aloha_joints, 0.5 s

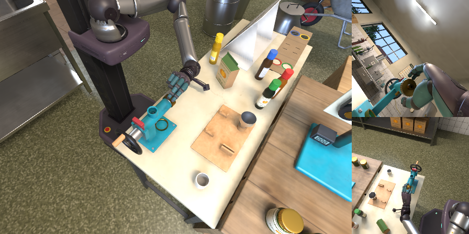R joints -70 100 -63 106 -28 57 116, 458 -122 128, -6 -97 -24, 34 -24 91, 58, tips 14 9 124, 23 82 125, 6 83 125, -10 42 59, -22 41 53. Torso joints 709. Base. Camera 676 -454 649, -26 46 -85, 83 55 4
[-1.222, 1.753, -1.103, 1.857, -0.484, 0.988, 2.019, 0.60, 0.014, 0.009, 0.124, 0.023, 0.082, 0.125, 0.006, 0.083, 0.125, -0.010, 0.042, 0.059, -0.022, 0.041, 0.053, 0.709, 0.000, 0.000, 0.000]

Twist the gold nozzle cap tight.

[-1.101, 1.277, -0.970, 1.991, -0.913, 0.700, 1.046, 0.59, 0.015, 0.011, 0.124, 0.023, 0.082, 0.125, 0.006, 0.083, 0.125, -0.010, 0.040, 0.065, -0.022, 0.040, 0.058, 0.708, 0.000, 0.000, 0.000]
